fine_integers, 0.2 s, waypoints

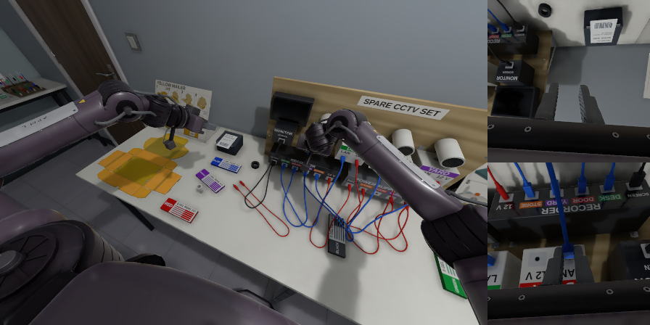R 691 -10 210, 64 0 -77, 1 100 0, 14. L 551 360 314, 76 -20 -62, 26 97 0, 28. Base. Head 24 46. Camera 129 35 659, 63 28 -72, 41 -91 0
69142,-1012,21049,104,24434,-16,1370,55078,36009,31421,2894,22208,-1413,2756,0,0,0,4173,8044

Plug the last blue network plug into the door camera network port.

70273,-1095,21190,121,24340,12,0,55092,36015,31412,2891,22213,-1423,2756,-4,0,1,4170,8044
